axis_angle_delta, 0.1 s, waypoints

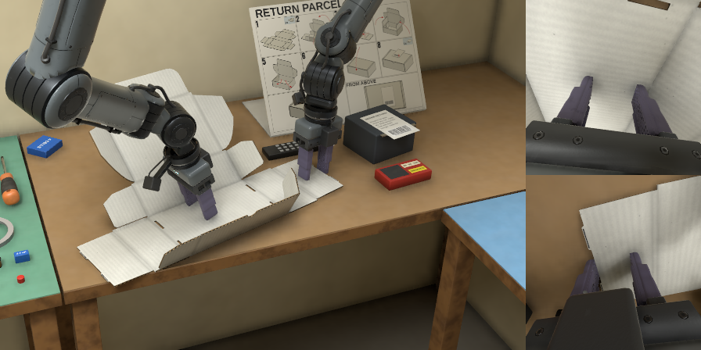R 170 -262 17, 1 6 -100, 6 100 6, 43. L 219 7 18, -1 -27 -96, 100 -6 0, 52. Base. Camera -847 821 917, 63 -58 -53, -67 -74 2

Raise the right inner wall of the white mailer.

right position: 0.0 0.7 1.5; rotation: 0.99 -0.03 0.15 1.1; gripper: 4.2
left position: -0.3 0.0 -0.6; rotation: -0.21 0.76 0.61 0.3; gripper: 5.3
base: 0.0 0.0 0.0
